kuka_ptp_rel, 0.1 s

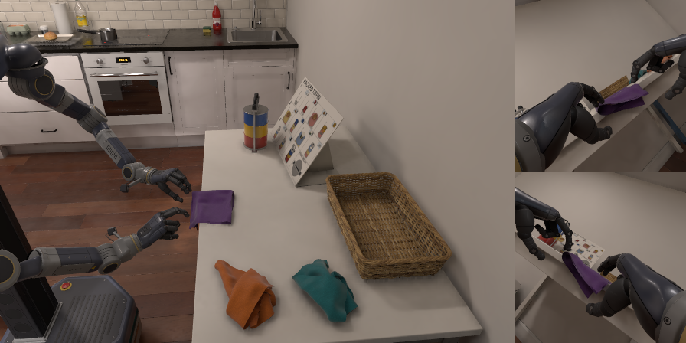R joints 58 42 -126 72 66 48 -18, 536 -76 823, 76 44 -48, 42 24 88, 70, tips 15 4 124, 24 89 125, 6 89 126, -10 41 66, -22 39 60. L joints 63 41 -122 79 65 35 -22, 537 69 836, 72 -42 -56, -48 28 -83, 49, tips 15 -15 124, 24 -79 125, 6 -79 125, -10 -40 66, -22 -39 59. Torso joints 589. Base. Camera 717 -952 1604, 7 83 -55, 100 -8 0

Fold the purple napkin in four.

R: PTP_REL {A1 -2.20, A2 -0.92, A3 1.20, A4 -3.00, A5 -1.10, A6 2.66, A7 1.64}
R: GRIP(76.2)
R: SET_thumb({thumb_x 0.0, thumb_y 2.7, thumb_z 0.0})
R: SET_index({index_x -0.1, index_y -4.3, index_z 0.0})
R: SET_middle({middle_x 0.0, middle_y -4.6, middle_z 0.0})
L: PTP_REL {A1 -1.78, A2 -0.35, A3 0.78, A4 -1.81, A5 -0.87, A6 1.83, A7 1.27}
L: GRIP(53.5)
L: SET_thumb({thumb_x 0.0, thumb_y -3.3, thumb_z 0.0})
L: SET_index({index_x -0.2, index_y 2.7, index_z 0.0})
L: SET_middle({middle_x -0.2, middle_y 2.7, middle_z 0.0})
